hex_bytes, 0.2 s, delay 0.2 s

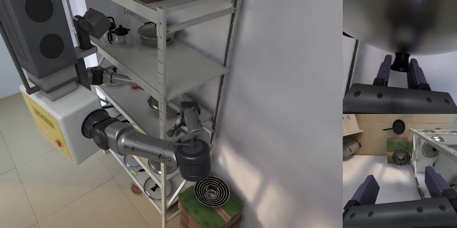R 83 846 795, 0 100 0, -76 0 65, 94. L -8 980 1315, 71 64 28, -37 0 93, 34. Base. Camera 1484, 1 66 75, 100 -1 0

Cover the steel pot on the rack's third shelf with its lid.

8008008008008008000008008038097F87FC805513800800800
